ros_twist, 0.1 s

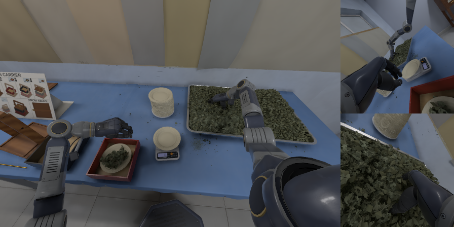R 617 -448 801, -2 -11 -99, 76 64 -8, 80, tips 15 0 125, 21 96 127, 4 94 125, -12 95 122, -27 95 107. L 454 112 901, 15 -49 -86, 1 87 -50, 4, tips 15 -37 125, 23 -56 126, 6 -56 125, -10 -40 66, -22 -39 60. Base. Head -12 47. Camera 112 -17 1382, 67 -14 -73, -21 -98 0

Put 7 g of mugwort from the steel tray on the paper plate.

right_twist: {linear: {x: -0.012, y: -0.008, z: -0.002}, angular: {x: -0.08, y: 0.13, z: -0.05}}
right_gripper: {position: 0.078}
right_thumb: {thumb_x: 0.000, thumb_y: 0.014, thumb_z: 0.000}
right_index: {index_x: 0.000, index_y: 0.000, index_z: 0.000}
right_middle: {middle_x: 0.000, middle_y: -0.014, middle_z: 0.000}
right_ring: {ring_x: 0.000, ring_y: -0.015, ring_z: 0.000}
right_little: {little_x: 0.003, little_y: -0.032, little_z: 0.012}
left_twist: {linear: {x: 0.000, y: 0.000, z: 0.000}, angular: {x: 0.00, y: 0.00, z: 0.00}}
left_gripper: {position: 0.004}
left_thumb: {thumb_x: 0.000, thumb_y: 0.000, thumb_z: 0.000}
left_index: {index_x: 0.000, index_y: 0.000, index_z: 0.000}
left_middle: {middle_x: 0.000, middle_y: 0.000, middle_z: 0.000}
left_ring: {ring_x: 0.000, ring_y: 0.000, ring_z: 0.000}
left_little: {little_x: 0.000, little_y: 0.000, little_z: 0.000}
cmd_vel: {linear: {x: 0.000, y: 0.000}, angular: {z: 0.00}}
head: {pan: 0.00, tilt: 0.00}
